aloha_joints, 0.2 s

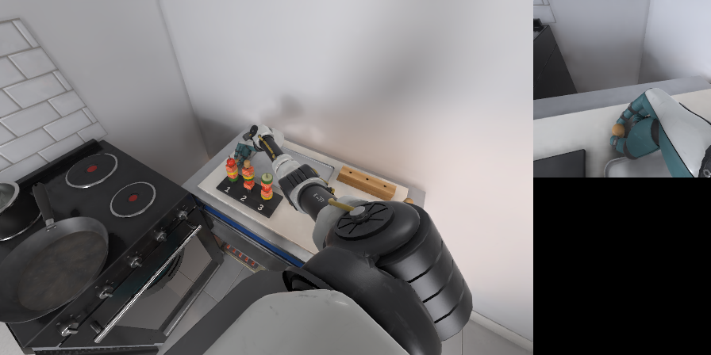R joints 38 27 45 59 -53 -6, 613 -395 31, 14 55 -82, 97 -26 0, 9, tips 15 28 125, 16 60 126, 6 44 69, -9 40 61, -21 40 55. Torso joints 451. Base. Head -43 50. Camera 49 -57 688, 47 -43 -77, -68 -73 0
[0.666, 0.471, 0.785, 1.035, -0.918, -0.111, 0.09, 0.015, 0.028, 0.125, 0.016, 0.060, 0.126, 0.006, 0.044, 0.069, -0.009, 0.040, 0.061, -0.021, 0.040, 0.055, 0.451, 0.000, 0.000, 0.000, -0.745, 0.880]

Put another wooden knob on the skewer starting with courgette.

[0.656, 0.474, 0.801, 1.034, -0.920, -0.102, 0.00, 0.016, 0.038, 0.122, 0.018, 0.050, 0.123, 0.006, 0.044, 0.067, -0.010, 0.040, 0.058, -0.021, 0.040, 0.054, 0.451, 0.000, 0.000, 0.000, -0.745, 0.880]
